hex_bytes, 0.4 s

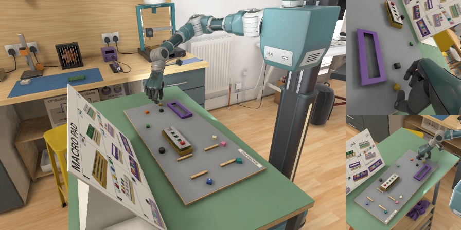R -93 469 975, 0 100 0, -26 0 -96, 15, tips 17 26 107, 17 68 108, 6 43 74, -10 40 66, -22 39 59. Base. Camera 501, -3 49 87, 100 6 0

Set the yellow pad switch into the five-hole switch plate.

8117FE8F5800800800D91800800800800800800800800800800800800800800800800800800
